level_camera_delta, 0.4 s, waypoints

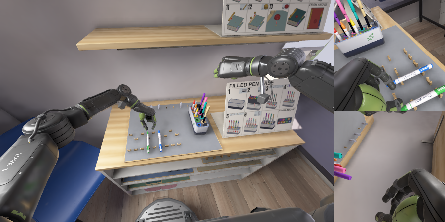R 240 270 483, 10 59 80, -99 -1 12, 8, tips 20 27 125, 21 61 126, 5 39 109, -9 34 64, -20 35 59. L -92 518 382, 8 93 -37, -99 5 -9, 5, tips 22 -30 125, 21 -64 125, 5 -37 69, -9 -34 64, -20 -36 59. Base. Camera 585, 0 72 70, 100 0 0

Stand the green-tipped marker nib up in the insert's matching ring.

R500500500500500500499t500500500i500499500m500500500r500500500l501499501 L483505497488496504499t500500500i500500500m500500500r500501500l501500501 B500500500
